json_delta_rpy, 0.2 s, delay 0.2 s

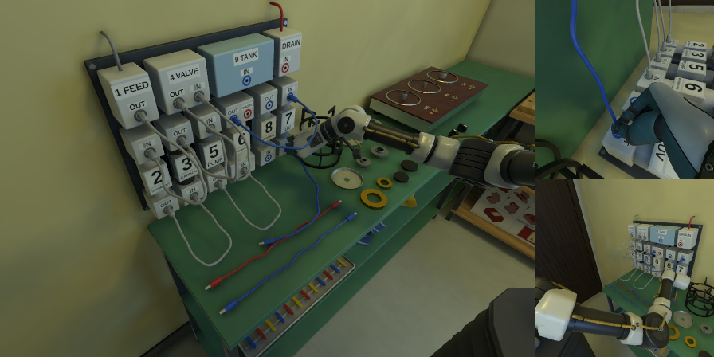R 535 -604 903, 55 -54 -64, 58 80 -17, 0, tips 22 39 125, 17 51 125, 7 44 71, -10 40 63, -21 39 57. Base. Camera 436 169 1481, 17 -72 -67, -97 -24 1

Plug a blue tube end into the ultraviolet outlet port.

{"arm": {"position": {"x": -2.2, "y": 2.8, "z": 1.5}, "grip": 0.14, "thumb": {"thumb_x": 0.5, "thumb_y": -1.3, "thumb_z": -0.5}, "index": {"index_x": 0.2, "index_y": 0.0, "index_z": -1.4}, "ring": {"ring_x": 0.0, "ring_y": -0.1, "ring_z": 1.0}}, "base": {"forward": 0.3, "left": -0.3, "turn_left": 0.0}}
